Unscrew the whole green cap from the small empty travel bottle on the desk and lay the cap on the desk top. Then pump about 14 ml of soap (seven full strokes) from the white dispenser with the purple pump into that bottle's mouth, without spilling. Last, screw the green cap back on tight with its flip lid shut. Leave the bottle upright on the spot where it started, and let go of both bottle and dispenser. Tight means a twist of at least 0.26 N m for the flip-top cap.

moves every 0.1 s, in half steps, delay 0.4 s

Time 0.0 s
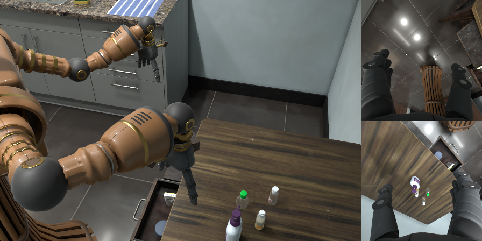C542 R497706411500600500450500587126t500425645i523574647m500574647r477574647e434637354 L460745603500600500550500413126t500576645i523426647m500426647r477426647e390715562

hold
R500504500 L500504500
R500516500e500516500 L500516500e500516500
R499530499e499534499 L499532499e500534500
R500544500e500546497 L499544499e499544499
R500550500e501546499 L500548500e499544499
R499546501e501546499 L500546500e499542499
R499538501e500540500 L500540500e500540500
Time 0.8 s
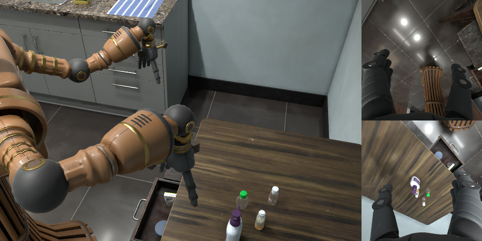C542 R497709411500600500450500587126t500425645i523574647m500574647r477574647e434638354 L460748603500600500550500413126t500576645i523426647m500426647r477426647e390716562

R499538499e500540500 L500538500e500540500
R499538499e500540500 L500538500e500540500
R500540500e500540500 L500538500e500540500
R500538500e500538500 L500538500e500540500
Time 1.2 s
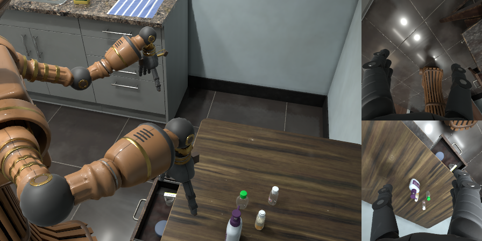C542 R497719411500600500450500587126t500425645i523574647m500574647r477574647e434648353 L460759603500600500550500413126t500576645i523426647m500426647r477426647e390726562

R500530500e499534501 L500530500e501538501
R500514500e497520503 L497514500e501524501
hold
hold
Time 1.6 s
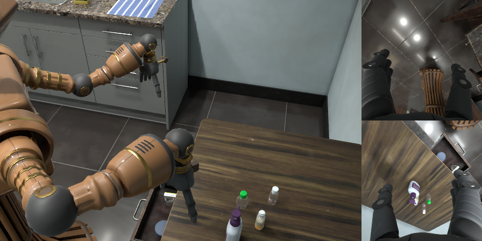C542 R497729411500600500450500587126t500425645i523574647m500574647r477574647e434657353 L460767603500600500550500413126t500576645i523426647m500426647r477426647e390735562

L500500500
hold
hold
R499500501503500500500
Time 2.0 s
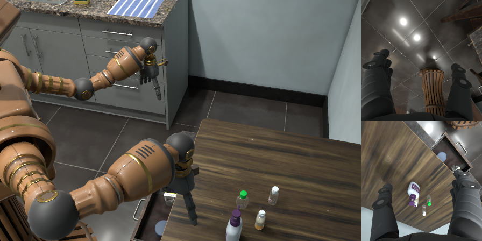C542 R497731411500600500450500587126t500425645i523574647m500574647r477574647e434662354 L460770603500600500550500413126t500576645i523426647m500426647r477426647e390740562

R500502508508498500500
R506504520517498500500
R513506532527496498500
R519506546538494498500
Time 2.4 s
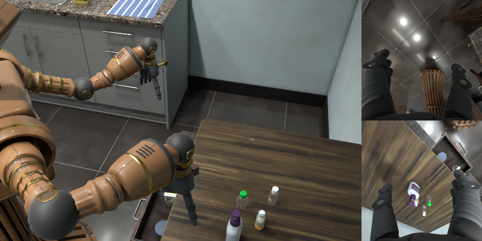C542 R497731411500600500450500587126t500425645i523574647m500574647r477574647e434662354 L460770603500600500550500413126t500576645i523426647m500426647r477426647e390740562

R525502555545496497500
R530496561551496494500
R536488563558498492500
R542480563562500488500
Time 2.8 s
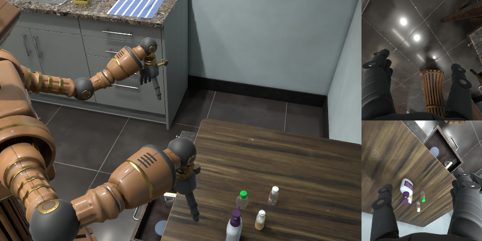C542 R499732417500599517448486584126t500425645i523574647m500574647r477574647e434667352 L460770603500600500550500413126t500576645i523426647m500426647r477426647e390740562

R547474558562502485500e504600493
R553468549559506485500e504582496
R554466539556510485500e506576506
R553466532551512485500
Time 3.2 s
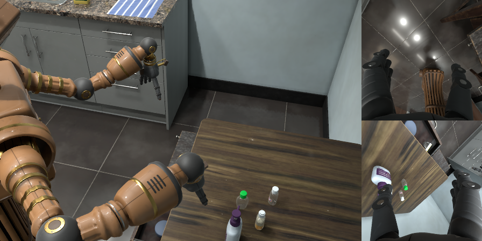C542 R506730432504584554445456571126t500425645i523574647m500574647r477574647e435678349 L460770603500600500550500413126t500576645i523426647m500426647r477426647e390740562

R550470521544514487500
R544476512537514488500
R535482507530512493500
R527486504521508496500
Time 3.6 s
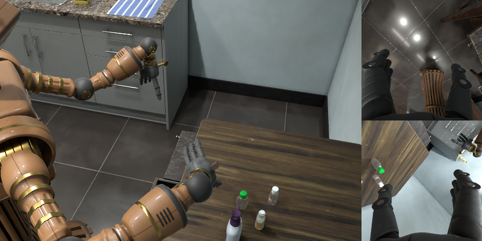C542 R517723442515551584441436549126t500425645i523574647m500574647r477574647e435698348 L460770603500600500550500413126t500576645i523426647m500426647r477426647e390740562

R516492501511506497500
R506498500
hold
hold
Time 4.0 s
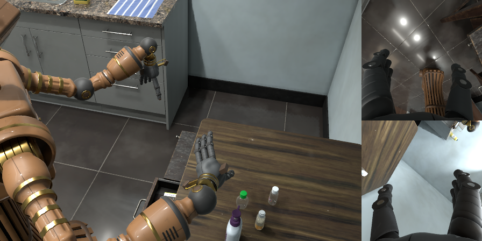C542 R527717445526527593441429537126t500425645i523574647m500574647r477574647e436710351 L460770603500600500550500413126t500576645i523426647m500426647r477426647e390740562

hold
R506496506506504491500t500503500i500497500m500497500r500497500 L508510489496510496500t500496500i500504500m500504500r500504500
R513494513511508480500t500511500i500489500m500489500r500489500 L518522476490522490500t500488500i500512500m500512500r500512500
R520492517514516469500t500511500i500488500m500488500r500488500 L526536459484534482500t500488500i500512500m500512500r500512500
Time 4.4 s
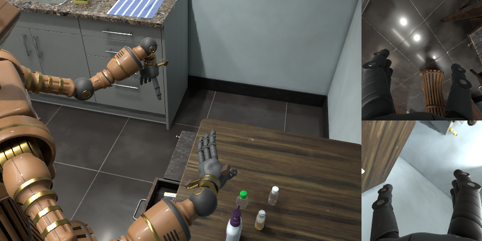C542 R528717445528524593441428536126t500425645i523574647m500574647r477574647e436712351 L460770603500600500550500413126t500576645i523426647m500426647r477426647e390740562

R530490518517524463500t500510499i500489499m500489499r500489499 L536546443480544475500t500490500i500511500m500511500r500511500
R534492514517534460500t500507499i500490499m500490499r500490499 L542550429476552468500t500493500i500511500m500511500r500511500
R535496507514540460500t500506500i500489500m500489500r500489500 L544548420474554461500t500494500i500511500m500511500r500511500
R534502500508542469500t500506500i500488500m500488500r500488500 L540540422474548458500t500494500i500511500m500511500r500511500
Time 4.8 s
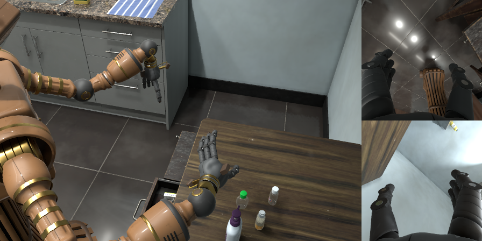C542 R530716447534515593435433535117t500432646i523566647m500566647r477566647e436714351 L463774599505600495539493408116t500568646i523435647m500435647r477435647e390741562

R528502497505540477500t500507500i500487500m500487500r500487500 L535530428477542458500t500493499i500511500m500511500r500511500
R524502496504540482500t500508500i500488500m500488500r500488500 L533524429480538455500t500492499i500511500m500511500r500511500
R525506494501542487500t500509499i500488500m500488500r500488500 L535520422478536448500t500491500i500511500m500511500r500511500
R528506494497544494500t500510499i500488500m500488500r500488500 L535512419475532442500t500491500i500505500m500505500r500505500
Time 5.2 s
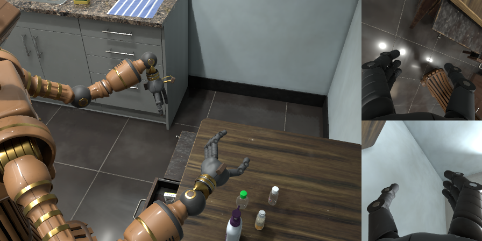C542 R538714449559492581428449547094t500440645i523552647m500552647r477552647e434722353 L473784582523593471497471404093t500559646i523448647m500448647r477448647e387747558

R528510497490544502500t500511500i500490500m500490500r500490500 L532504425477526438500t500490500i500505500m500505500r500505500
R527514498486542506500t500511500i500495500m500495500r500495500 L528498432478520434500t500490500i500504500m500504500r500504500
R530518501482538513500t500511500i500497500m500497500r500497500 L525492440478510431500t500490500
R533522504475536523500t500512500 L522488452480500429500t500498499
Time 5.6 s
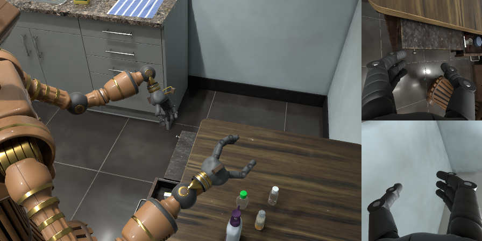C542 R545715447579483558441455567071t500449645i523537647m500537647r477537647e432736360 L481789565542574448458465416072t500551645i523461647m500461647r477461647e383754555

R535530510468530533500t500502500i500498500m500498500r500498500 L518488470482490432500t500488498i500508499m500508499r500508499
R534536514464522540500t500511498i500492499m500492499r500492499 L513490487485482441500t500498500i500502500m500502500r500502500
R531542517459512550500t500503500i500499500m500499500r500499500 L506494500490480459500t500486498i500506499m500506499r500506499
R527548518458504557500t500513498i500495499m500495499r500495499 L501498504494482475500t500500501i500497500m500497500r500497500
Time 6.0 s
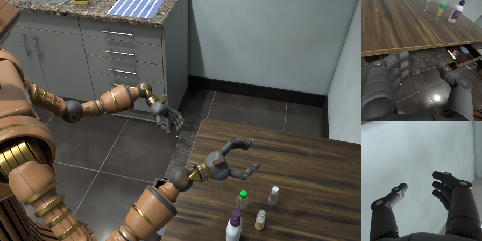C542 R552719446594495533468462587052t500461645i523530647m500530647r477530647e434751375 L488787550563537432434480428057t500540645i523465647m500465647r477465647e377761550

R520550517461498563500t500501500i500503500m500503500r500503500 L500498503497490486500
R513552513465494567500
R504554510472492568500t500497501 L500500500t500503500
R497554506479492570500
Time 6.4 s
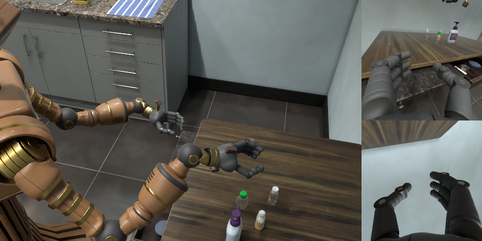C542 R560729449593534516490482598040t500469644i523526646m500526646r477526646e443755398 L491785548579504439439499421044t500532644i523470646m500470646r477470646e370767544

R490550502488496567500
R483548500494502561500
R475546500495506557500
R467544502496506555500
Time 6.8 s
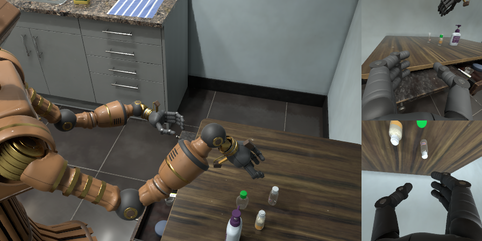C542 R561742452563577507488501599041t500470644i523528646m500528646r477528646e456745418 L491785548581500441441500419051t500535645i523466646m500466646r477466646e369768543

R467536502498508545500
R472524503497506531500
R480514503497504520500
R492504500
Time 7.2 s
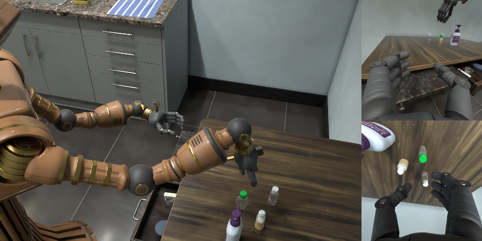C542 R556754452522598502488501599041t500469645i523528646m500528646r477528646e465729430 L491785548581500441441500419052t500536645i523466646m500466646r477466646e369768543

hold
hold
hold
hold
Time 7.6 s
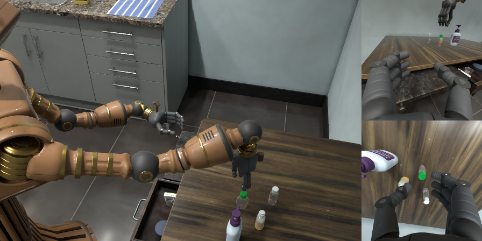C542 R550758453500600500492500600041t500469645i523528646m500528646r477528646e469719435 L491785548581500441441500419052t500536645i523466646m500466646r477466646e369768543

hold
L500498500
hold
L499498499
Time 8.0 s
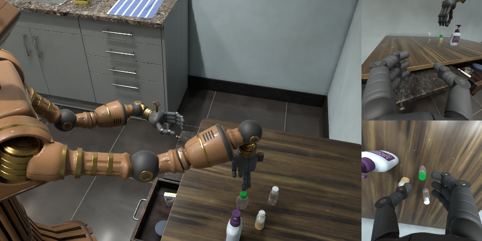C542 R550758453500600500492500600041t500469645i523528646m500528646r477528646e469718435 L491785548581500441441500419052t500536645i523466646m500466646r477466646e369768543

L499498499
hold
R500500500t500504500i500497500m500497500r500497500
R500510500t500503499i500499500m500499500r500499500
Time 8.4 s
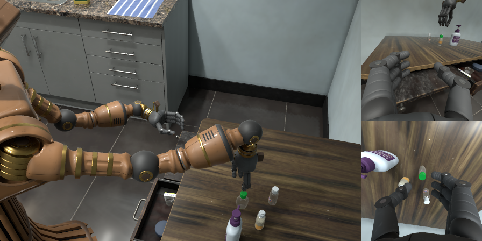C542 R551758453500600500492500600041t500469645i523528646m500528646r477528646e469719435 L491785548581500441441500419052t500536645i523466646m500466646r477466646e369768543

R500520500t500503500i500498500m500498500r500498500
R501536499t500504499
R503548500t500508498i500496499m500496499r500496499
R503552500t500501500i500500501m500500501r500500501
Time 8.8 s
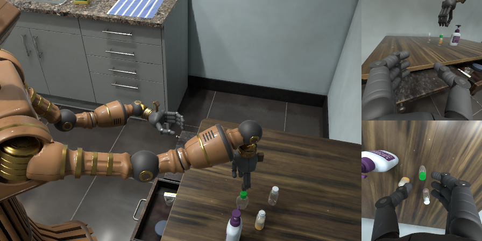C542 R551759453500600500492500600040t500470645i523528646m500528646r477528646e469718435 L491785548581500441441500419052t500536645i523466646m500466646r477466646e369768543

R500550500t500505499i500497500m500497500r500497500
R500542500t500497502i500500501m500500501r500500501
R500534500t500497501
R500522500
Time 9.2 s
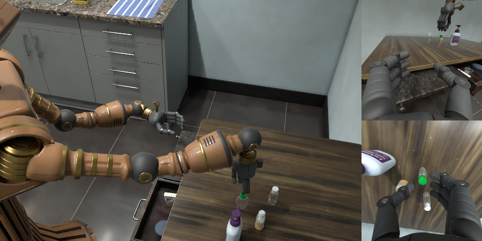C542 R551768453500600500492500600031t500476644i523525646m500525646r477525646e468720435 L491785548581500441441500419052t500536645i523466646m500466646r477466646e369768543

R500514500t500503500i500496500m500496500r500496500
R500506500i500494500m500494500r500494500
hold
Rt500504501i500495500m500495500r500495500
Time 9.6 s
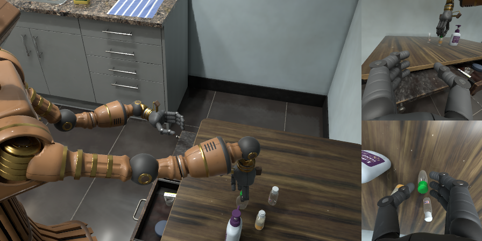C542 R551777453500600500492500600033t500475645i523525647m500525647r477525647e467722435 L491785548581500441441500419052t500536645i523466646m500466646r477466646e369768543

Rt500504501i500494500m500494500r500494500
Rt500505500i500494500m500494500r500494500
Rt500506500i500494500m500494500r500494500
Rt500506500i500494500m500494500r500494500
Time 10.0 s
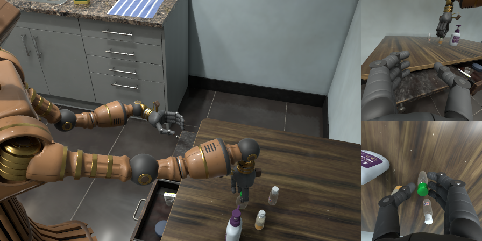C542 R551778453500600500492500600024t500478645i523520647m500520647r477520647e467723435 L491785548581500441441500419052t500536645i523466646m500466646r477466646e369768543

Rt500501500i500494500m500499500r500494500
Rt500500499i500494499m500500499r500499499
Ri500494500r500500499
Rt500507498i500499499m500495499r500496499
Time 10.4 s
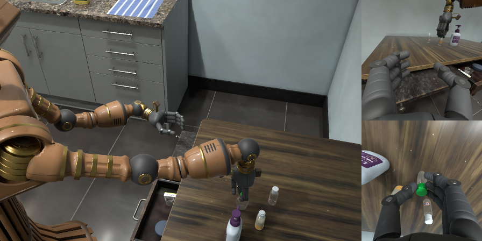C542 R551778453500600500492500600015t500482645i523513647m500514647r477513647e467723435 L491785548581500441441500419052t500536645i523466646m500466646r477466646e369768543

Rt500512496i500498498m500492498r500493498
R500488500t500516494i500496497m500490497r500490497
R500478500t500515494r500490496
R500466500t500509497i500499500m500492497r500491497
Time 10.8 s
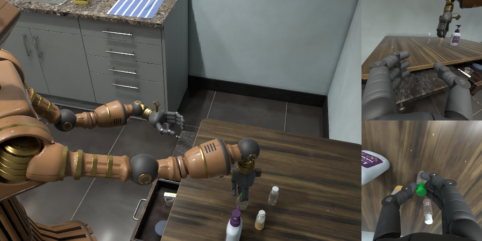C542 R551778453500600500492500600015t500481645i523506647m500514647r477513647e467723435 L491785548581500441441500419052t500536645i523466646m500466646r477466646e369768543

R499458499
R499462499
R499474501
R500488500
